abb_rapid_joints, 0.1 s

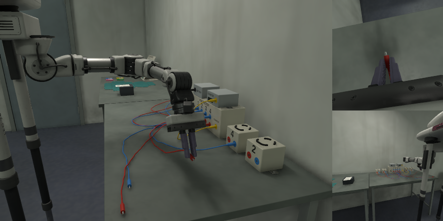R joints -17 88 94 97 -91 -61 9, 699 -367 916, 2 -43 -90, -100 -5 0, 10. Torso joints 679. Base. Camera 471 -944 1239, 25 93 -29, 97 -26 -1
MoveAbsJ [-17.4,88.0,94.3,96.7,-91.3,-61.0,8.8], vmax, fine, tool0;
g_MoveTo 10.5;
Set_torso [679.3];
Set_base [0.0,0.0,0.0];

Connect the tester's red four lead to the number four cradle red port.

MoveAbsJ [-20.7,90.1,94.5,98.8,-88.3,-60.4,-2.7], vmax, fine, tool0;
g_MoveTo 0.2;
Set_torso [678.4];
Set_base [0.2,0.0,0.0];
